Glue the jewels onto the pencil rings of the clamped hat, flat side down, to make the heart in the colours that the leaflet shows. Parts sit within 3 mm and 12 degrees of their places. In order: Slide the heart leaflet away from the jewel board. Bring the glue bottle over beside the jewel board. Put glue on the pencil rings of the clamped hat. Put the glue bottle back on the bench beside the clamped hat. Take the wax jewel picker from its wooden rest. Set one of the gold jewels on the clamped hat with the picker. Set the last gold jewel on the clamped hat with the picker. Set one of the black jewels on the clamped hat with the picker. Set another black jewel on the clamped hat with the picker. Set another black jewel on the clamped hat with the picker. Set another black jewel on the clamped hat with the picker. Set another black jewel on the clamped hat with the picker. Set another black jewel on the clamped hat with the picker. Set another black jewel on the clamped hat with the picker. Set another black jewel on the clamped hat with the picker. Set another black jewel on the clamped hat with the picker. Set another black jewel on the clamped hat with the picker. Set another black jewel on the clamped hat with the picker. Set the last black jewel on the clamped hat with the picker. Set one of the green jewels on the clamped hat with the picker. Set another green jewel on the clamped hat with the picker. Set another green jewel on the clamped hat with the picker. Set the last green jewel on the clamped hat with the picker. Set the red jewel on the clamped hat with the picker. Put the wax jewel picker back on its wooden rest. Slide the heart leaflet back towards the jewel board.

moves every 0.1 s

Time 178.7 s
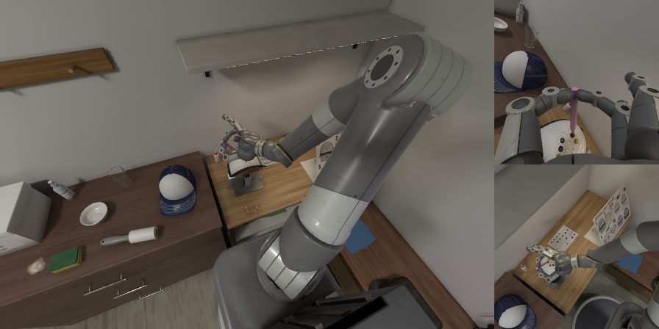C553 R476649389417530548530452582003t500483658i530594676m500509661r470595677e560541317

R499509487500492511500
R503509494500495508500
R503506498
hold
hold
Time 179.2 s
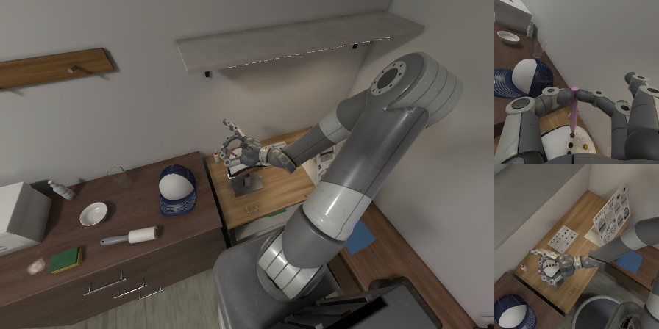C553 R476652387412522542529455584003t500483658i530594676m500509661r470595677e570550324

hold
hold
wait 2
R502504501
R505508502
R504508502500500501500
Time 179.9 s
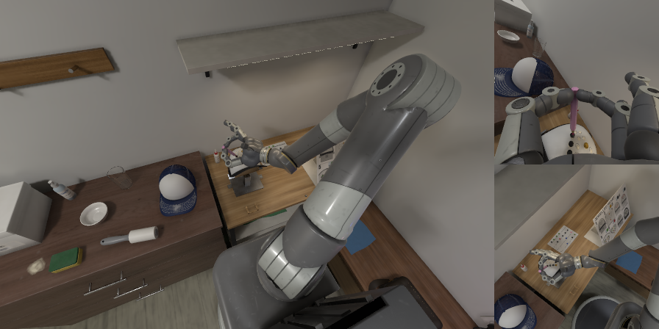C553 R477654387412522542529455584003t500483658i530594676m500509661r470595677e571551325

R502505502
hold
hold
hold
R500498500
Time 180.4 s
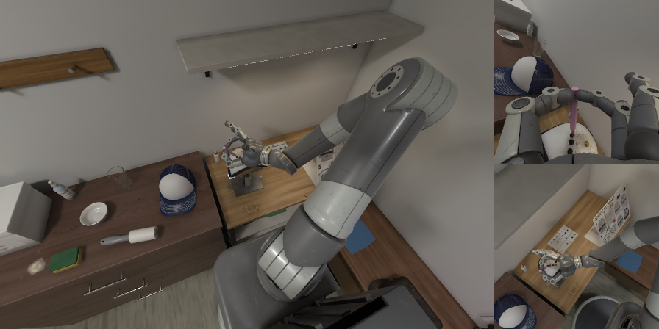C553 R478655388412522542529455584003t500483658i530594676m500509661r470595677e572553326

R499494499
R500487499500500503500
R504481503500501507500
R515479514500503512500
R527482526499505517500
